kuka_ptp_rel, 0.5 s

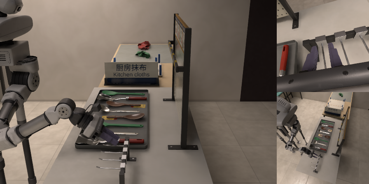R joints 103 61 -70 115 -113 64 2, 704 -344 116, 81 -1 -59, -1 -100 0, 26. Torso joints 620. Base. Camera 841 -1394 686, -4 94 -34, 100 4 -1

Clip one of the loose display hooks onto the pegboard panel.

PTP_REL {A1 -0.76, A2 -2.04, A3 -2.24, A4 -1.36, A5 -2.65, A6 -1.95, A7 -0.74}
GRIP(0.0)
